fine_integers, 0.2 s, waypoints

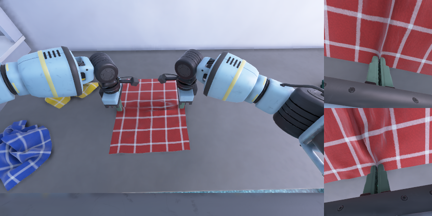R 566 -83 773, 0 0 -100, 100 3 0, 2. L 554 179 771, 1 0 -100, -100 -1 -1, 2. Base. Head 0 54. Camera 200 0 1264, 58 0 -81, 0 -100 0
56628,-8332,77304,-21901,-22486,-49,246,55398,17879,77119,-22246,22077,-9,239,0,0,0,-11,9508

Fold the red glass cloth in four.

56562,-8400,79909,-21639,-22737,-29,154,55405,17873,79673,-22561,21808,57,95,7,-3,-1,-11,9504
